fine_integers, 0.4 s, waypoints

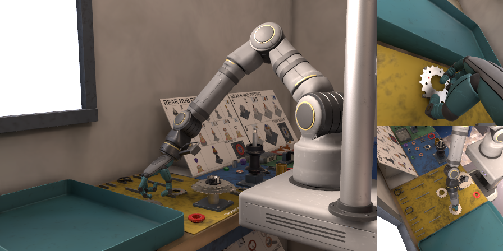R 431 181 825, -12 5 -99, 50 87 -2, 13, tips 14 21 90, 14 57 92, 5 36 63. Camera -255 859 1147, 64 -76 -13, -77 -64 -1
43129,18133,82543,-7800,-29141,-245,1330,1405,2105,9029,1435,5741,9151,538,3650,6255

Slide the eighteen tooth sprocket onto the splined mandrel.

43090,18128,80620,-7795,-29144,-244,1344,1408,2143,8981,1439,5754,9145,537,3583,6252
